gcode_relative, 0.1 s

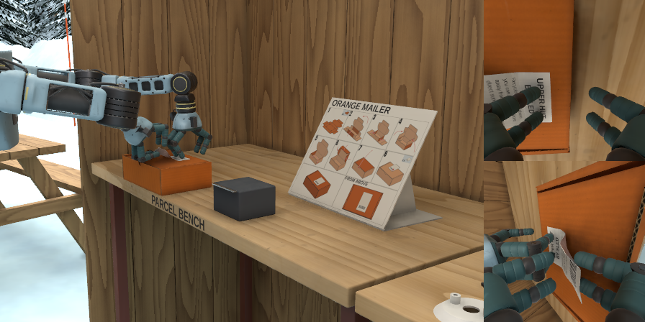R 517 121 964, 71 19 -68, -66 -16 -73, 21, tips 19 -19 109, 19 18 109, -19 22 109, -19 -18 109. L 608 143 942, 5 1 -100, 97 25 5, 56, tips 19 36 119, 19 -36 119, -19 -35 119, -19 37 119. Base. Camera 126 -1557 1289, 35 91 -20, 93 -36 0

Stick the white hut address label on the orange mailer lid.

T1 G91 G1 X-1.3 Y-0.4 Z0.0 A0.0 B0.0 C0.0 S21.7
T2 G91 G1 X0.0 Y0.0 Z0.0 A0.0 B0.0 C0.0 S61.6
